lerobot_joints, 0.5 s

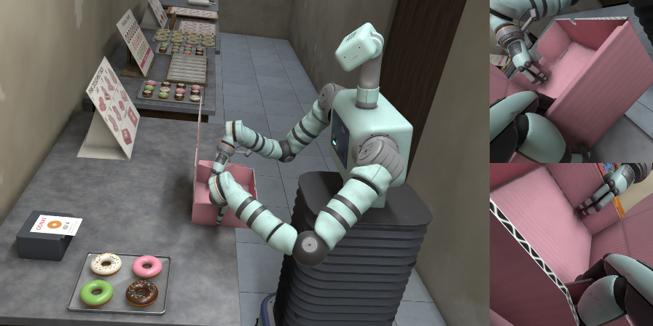R joints 28 21 -14 111 71 -99 -9, 483 -119 816, 25 -8 -97, 35 94 1, 0, tips 13 29 105, 18 39 104, 4 40 104. L joints 44 38 -31 98 106 -94 -21, 474 107 826, 5 -1 -100, 5 100 -1, 32, tips 13 -25 104, 18 -70 105, 3 -69 105. Torso joints 213. Base. Camera 613 1311 1676, -14 -87 -47, -99 9 13
{"right_j1.pos": 27.7, "right_j2.pos": 20.7, "right_j3.pos": -14.2, "right_j4.pos": 111.5, "right_j5.pos": 71.0, "right_j6.pos": -99.4, "right_j7.pos": -9.4, "right_grip.pos": 0, "right_thumb_x.pos": 12.6, "right_thumb_y.pos": 29.1, "right_thumb_z.pos": 104.6, "right_index_x.pos": 18.2, "right_index_y.pos": 38.8, "right_index_z.pos": 104.3, "right_middle_x.pos": 4.3, "right_middle_y.pos": 40.3, "right_middle_z.pos": 104.1, "left_j1.pos": 44.1, "left_j2.pos": 37.6, "left_j3.pos": -30.6, "left_j4.pos": 97.9, "left_j5.pos": 105.5, "left_j6.pos": -94.0, "left_j7.pos": -21.0, "left_grip.pos": 40, "left_thumb_x.pos": 13.2, "left_thumb_y.pos": -24.8, "left_thumb_z.pos": 104.4, "left_index_x.pos": 17.9, "left_index_y.pos": -69.7, "left_index_z.pos": 105.3, "left_middle_x.pos": 3.5, "left_middle_y.pos": -69.2, "left_middle_z.pos": 105.1, "t1.pos": 213.3, "forward.pos": 0.0, "left.pos": 0.0, "turn_left.pos": 0.0}

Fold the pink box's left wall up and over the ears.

{"right_j1.pos": 27.3, "right_j2.pos": 20.4, "right_j3.pos": -14.1, "right_j4.pos": 110.3, "right_j5.pos": 70.4, "right_j6.pos": -98.2, "right_j7.pos": -11.1, "right_grip.pos": 0, "right_thumb_x.pos": 14.2, "right_thumb_y.pos": 46.7, "right_thumb_z.pos": 98.5, "right_index_x.pos": 16.3, "right_index_y.pos": 29.4, "right_index_z.pos": 100.6, "right_middle_x.pos": 3.6, "right_middle_y.pos": 38.3, "right_middle_z.pos": 102.3, "left_j1.pos": 43.8, "left_j2.pos": 38.2, "left_j3.pos": -30.3, "left_j4.pos": 97.7, "left_j5.pos": 106.0, "left_j6.pos": -94.1, "left_j7.pos": -21.8, "left_grip.pos": 34, "left_thumb_x.pos": 12.3, "left_thumb_y.pos": -29.0, "left_thumb_z.pos": 104.4, "left_index_x.pos": 17.9, "left_index_y.pos": -68.8, "left_index_z.pos": 105.4, "left_middle_x.pos": 3.3, "left_middle_y.pos": -68.7, "left_middle_z.pos": 105.1, "t1.pos": 212.8, "forward.pos": 0.0, "left.pos": -0.1, "turn_left.pos": 0.0}
